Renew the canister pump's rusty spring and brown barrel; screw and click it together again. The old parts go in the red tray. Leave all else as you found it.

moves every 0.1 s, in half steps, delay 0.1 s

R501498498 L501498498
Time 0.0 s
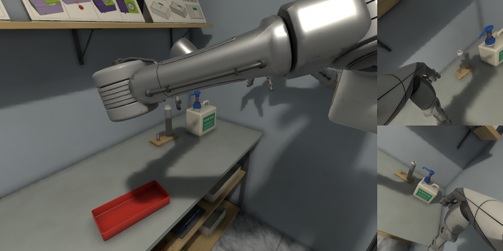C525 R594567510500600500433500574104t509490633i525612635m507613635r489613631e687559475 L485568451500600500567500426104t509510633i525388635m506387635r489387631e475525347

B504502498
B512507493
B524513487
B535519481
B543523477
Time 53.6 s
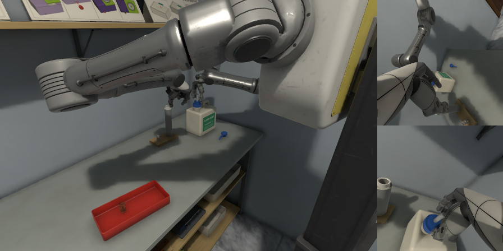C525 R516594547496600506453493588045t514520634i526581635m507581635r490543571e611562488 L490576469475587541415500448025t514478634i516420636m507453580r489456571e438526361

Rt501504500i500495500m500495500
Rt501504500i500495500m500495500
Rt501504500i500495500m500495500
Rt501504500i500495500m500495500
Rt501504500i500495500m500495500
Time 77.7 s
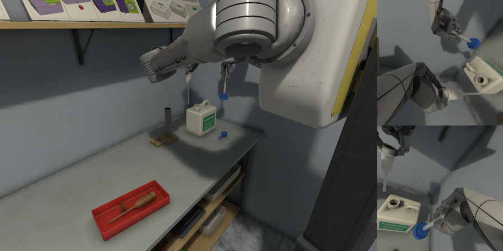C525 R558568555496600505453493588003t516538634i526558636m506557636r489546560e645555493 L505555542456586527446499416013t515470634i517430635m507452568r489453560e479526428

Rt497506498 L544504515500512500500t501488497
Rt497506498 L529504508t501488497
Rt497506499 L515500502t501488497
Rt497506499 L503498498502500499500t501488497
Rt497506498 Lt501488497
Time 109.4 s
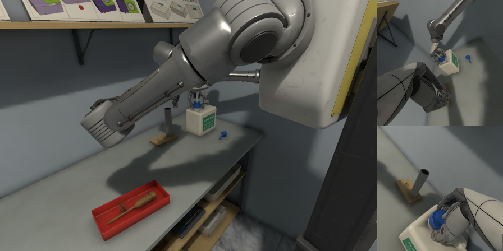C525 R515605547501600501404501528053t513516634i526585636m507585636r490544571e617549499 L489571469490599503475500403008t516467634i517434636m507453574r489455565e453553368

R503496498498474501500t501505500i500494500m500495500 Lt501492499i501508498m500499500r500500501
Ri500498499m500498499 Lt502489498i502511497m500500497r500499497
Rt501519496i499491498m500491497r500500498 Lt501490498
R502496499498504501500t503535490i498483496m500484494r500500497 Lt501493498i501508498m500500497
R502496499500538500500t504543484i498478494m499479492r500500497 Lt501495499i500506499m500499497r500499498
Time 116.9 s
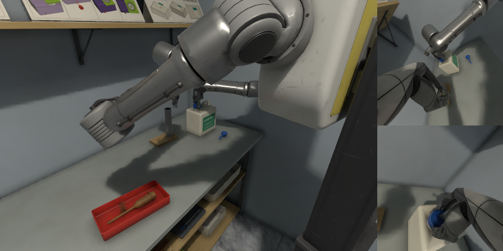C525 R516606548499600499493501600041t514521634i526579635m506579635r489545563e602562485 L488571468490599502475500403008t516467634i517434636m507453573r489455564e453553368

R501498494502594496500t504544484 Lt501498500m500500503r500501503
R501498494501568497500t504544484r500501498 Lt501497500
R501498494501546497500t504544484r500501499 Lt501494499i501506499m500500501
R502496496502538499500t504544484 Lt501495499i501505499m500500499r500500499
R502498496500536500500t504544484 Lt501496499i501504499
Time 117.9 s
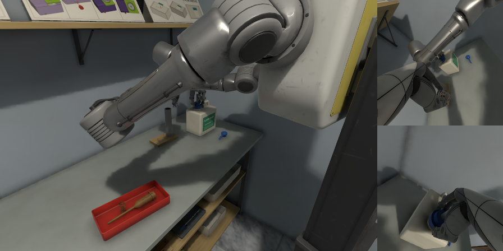C525 R515606548499600500572500569041t514522634i528578635m507580635r489546560e569549476 L488571468490599503475500403008t516468634i517434636m507453576r489456567e453553368

R503496493499504498500t504543484 Lt501494499i501505499r500500501
Rt504543484 Lt501489498i501510497m500500498r500500499
R503498493500504500500t504543484 Lt502485496i502515495m500500497r500500497
Rt502527493i497486497m499485496 Lt501487497i502513496m500500497
R503496493t500505500i499498500m500497500 Lt501490497i502510497m500500497r500500497
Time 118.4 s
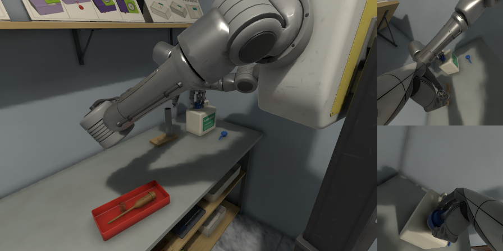C525 R515606548500600500572500569041t514522634i528578635m507580635r489546560e568548476 L488571469490599503475500403006t516466634i517434635m507453575r489456566e453553368

Rt500499500i500501500m500501500 Lt501493498i501508498m500500497r500499497
Lt501494499i501506499m500500497
Rt500500499i499500499m500500499 Lt500496499i500505499r500499499
Rt500499500i499500500 Li501504499m500500501r500500501
Rt499496500i499503500m500502500 Lt501497499i500503499m500500502r500500502
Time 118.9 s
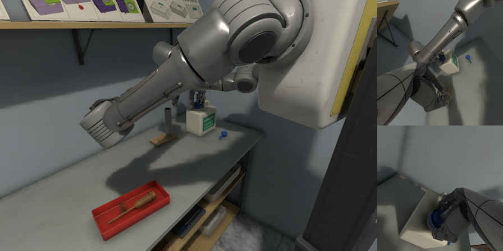C525 R515605547500600500573500568046t514520634i528581635m508583636r489546560e568548476 L488571468490599503475500403008t516467634i517434636m507453571r489455563e453553368

R503496498t499493500i499506500m499506500r500498504 Lm500500503r500501503
Rt499493500i498509500m499510500r500497507 Lt501498500i500503499m500500503r500501503
Rt499496500i498505500m499506500r500497507 Li500502499m500500503r500501503
Rt500499500i499501500m500501500r500499506 Lm500500503
Rm500497500r500500504 Lr500500502
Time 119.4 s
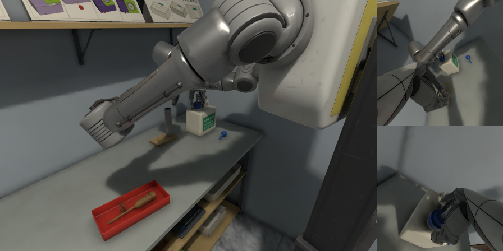C525 R515605547500600500573500568062t512513634i526589636m507592636r489543567e568548476 L488571468490599503475500403008t516468634i517434636m507453575r489456567e453553368

Rt500501500m500497500 Lm499500502
Lt501496499i501504499
Rr500500501 Lm500500499r500500499
hold
Lt501495499i501506499m500500498r500500498
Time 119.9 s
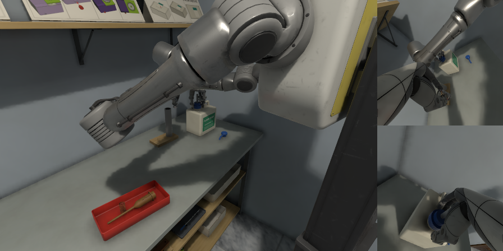C525 R515605547500600500573500568059t513513634i526588636m507589636r489543571e568548476 L488571468490599503475500403008t516467634i517433635m507453577r489456568e453553368

Lt501494499m500500498r500499498
R505498497500488500500 Li500506499m500500497r500499498
R503498498500456500500e556540515 Lt501496499i500504499m500500498
R506498499500430500500 Lt501497499
R507498500500420500500 Li500503499m500500501r500500501
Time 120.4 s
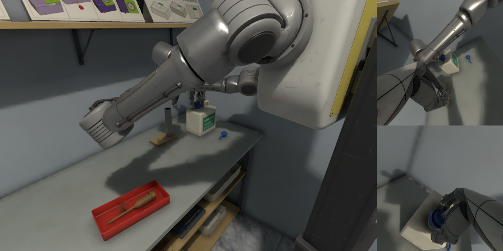C525 R515605547500600500558500582059t513513634i526588636m507589636r489543571e573552477 L488571468490599503475500403008t516467634i517434636m507453574r489455566e453553368

R504498500501418502500 Lt501497499i500502499m500500502
R503498498499416503500e591526528 Lt501497499m500500503r500501502
R503490498498428501500 Lt500498500
R504470500498460501500 Lt501497499i501504499
R503448501 Lt501493498i501508498m500500499r500500499
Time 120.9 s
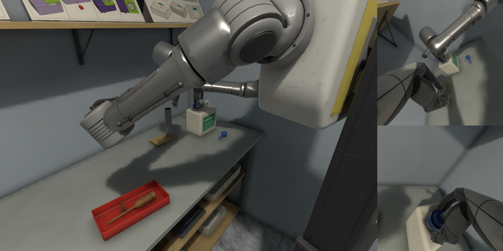C525 R516604547501600500493500600059t513513634i526588636m507589636r489543571e597562483 L488571468490599503475500403008t516468634i517433636m507453576r489456568e453553368

R500422500 Li501507498m500500497r500499498
R499410498e493470526 Lt501492498i501508498r500500497
R502414499500500500500 Lt501491498i501509498m500500497r500499497
R510428496500498500500 L505498504t501490498m500500497r500499497
R524450492500492500500 L511498521t501492498m500500497r500499497
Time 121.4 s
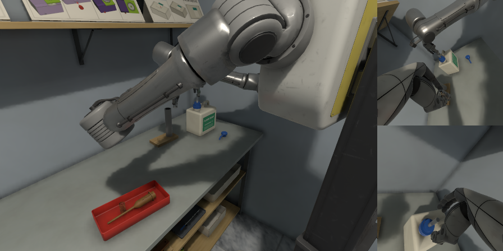C525 R515584547500600500491500600059t513513634i526588636m507589636r489543571e598557489 L488571468490599503475500403007t516467634i517434636m507453573r489455564e453553368

R540470489500484500500t500503500i499497500m500497500 L519498542t501494499i501506498m500500497r500499498
R562494485500476500500i499498500m500498500 L527498566t501495499i501505498m500500499
R577510480500470500500t501516498i499492499m500492498r500500498 L532498581t501496499i501504499m500500501r500500502
R588518476500466500500t500501500i500498500m500498500r501500500 L535496591t500497499i500503499m500500503r500501503
R594522472500462500500t500498500r500500501e621516493 L538496594i500502499m500500504r500501504
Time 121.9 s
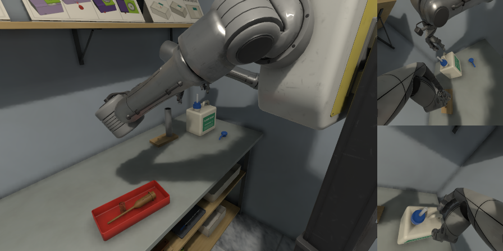C525 R529581543499600501472498596044t514523633i525583635m507583635r489543570e613560490 L494571484490599502475499403008t516467634i517434636m507453571r489454563e457552382

R592526473500460500500t499494501r500500501 L537498597m499500504r500501503
R585530473500462500500 L536498595i501503499r500501503
R572538476498462501500 L536498595t501492498i501508498r500500501
R563552480498466501500 L536498595t502488497i502513497m500500498r500500498
R556574484500478500500 L534498597t502484496i502516495m500500497
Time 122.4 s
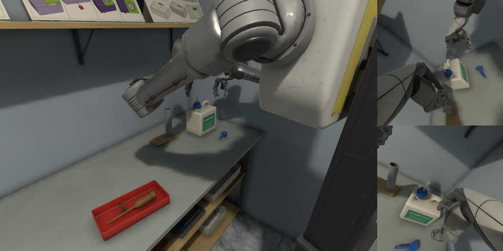C525 R551589537499600502441498580051t513517634i525584636m507584636r489543571e644563486 L503571510490599501475499403007t516467634i517434635m506453575r489456567e468547405

R545592486500490500500 L533498595t502486496i502514495m500500497r500499497
R526604489 L534498592t501490498i501510497m500500497r500499497
R511610491 L529498585t501493498i501507498m500500497r500499497
R504612495 L526498576t501494499i501505499m500499497r500499498
R501608497500500500500 L522502566t501495499i501504499m500499500r500499500
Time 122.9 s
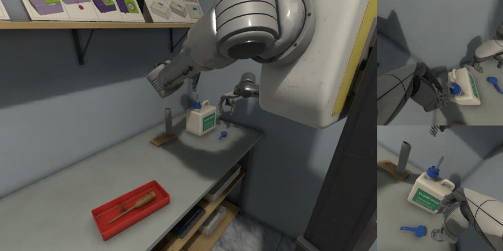C525 R559615535499600501435498576051t513517634i525584636m507584636r489543571e655569476 L512572535490599501475498403007t516467634i517434636m507452570r489454562e484538425

R500596496 L521510560t501496499m500500502r500501502
R500582496e479520482 L518518548t501497499i500503499m500501504r500501503
R500562496 L510526524m500501504r500501504
R499538498 L502526503t501498499i500503499m500500504r500501503
R498516497 L497516495m500500503r500501503
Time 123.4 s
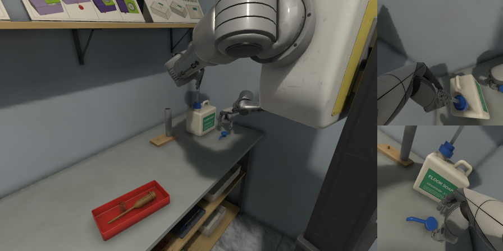C525 R559638535499600501435499576051t513517634i525584636m507584636r489543571e651576469 L517577548490599502475499403008t516467634i517433636m507453574r489455566e498531436

Lt501496499i501504499
Lt501492498i501507498r500499500
Lt501488497i501511497m500500497r500499497
R501502497 L500498496503502501500t502487497i502513496
R499516498 L497496495506502501500t502488497m500500497r500499497
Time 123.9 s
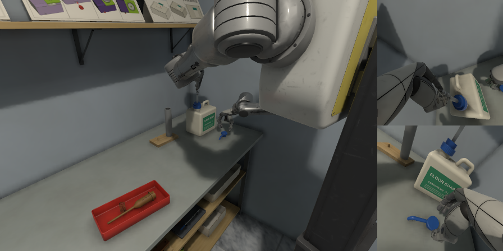C525 R559639535499600501435498576051t513517634i525584636m507584636r489543571e650576468 L516578547490599503475500403007t516466634i517434635m507453574r489455566e498532435

R498526497 L497502495507500500500t501490498i501510497m500500497r500499497
R498530497 L497518495t501492499i501508498m500500497
R499528498t501504500i500497500m500497500 L500532496t501494499i501506499r500500498
R499520498t501506500i500495500m500495500 L501538497t501495499i501505499m500499499r500501500
R500512500i500495500m500495500 L500538496t501496499i500504499m500500501r500501502
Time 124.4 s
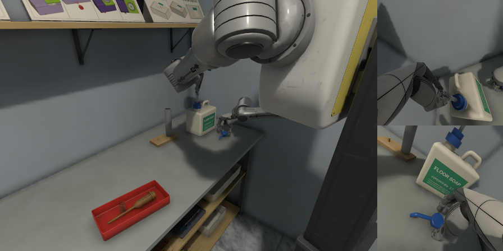C525 R559646535499600501435498576048t513519634i525583636m507583636r489543571e648578467 L516583547489599506475503403007t516467635i517434636m507453570r489454562e498535434

Rt501504500i500495500m500495500 L501538494t501497499m500500503r500501503
Rt501504500i500495500m500495500 L501536494t501498499i500503499m500501504r500501503
R500498496i500495500m500494500 L500528496m500500504r500501503
Rt500501500i500494500m500494500 L500518496t500498500i500502500m500500501r500500501
Rt500505499i500497499m500498499 L500508496t500499500i500501500m500500498r500499499
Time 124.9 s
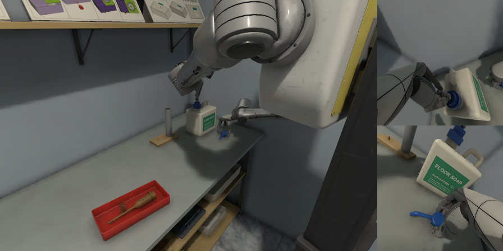C525 R559648535499600501435498576035t514524634i525575636m507575636r489543571e647578466 L516592548489599506475503403008t516468634i517434636m507453574r489456566e501539433

Rt502523494i499490497m500491496r500501498 Lt500500501i500499500r500499498
Rt504539486i498484495m499484493r500500497 L500498496t500501500m500500498
Rt505544481i497479493m499480491r500500497 L500492496i500499500
Rt505542482r500500497 L500474496t500501500i500498500
R499488498t505542482i497477492m500479491r500500497 L500452496t499504500i499496500
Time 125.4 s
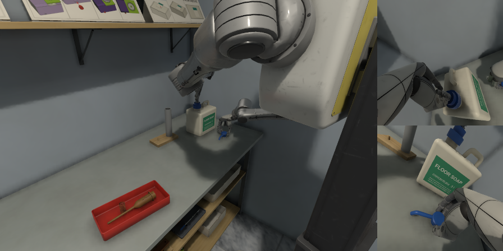C525 R559648535499600501435498576031t515527634i525574635m506574635r489543568e647578466 L516592547489599506475503403010t515469635i517432636m507453572r489455564e502539433

R499470498t505542482r500500497 L499438494t499507500i499492500m500500502r500501503
R501446497t505542482r500501497 L496438486t499505499m500499504r500501505e473478502
R501422497t505542482r500501497 L491452470t500502499i500496499m500499504r500501505
R501402497t505542482r500501497 L484468451m499499504r500501503
R498390497t505542482r500501497 L477484432r500500502
